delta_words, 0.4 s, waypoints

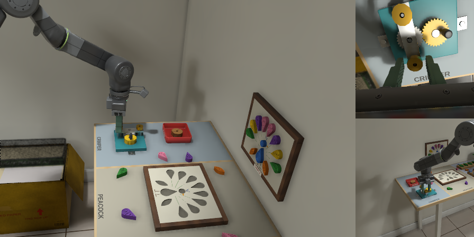R -156 625 1048, 0 100 0, 8 0 -100, 37. Camera 680, 5 48 88, 100 -10 0

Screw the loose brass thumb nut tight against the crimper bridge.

R left 1 ccw 2 close 24
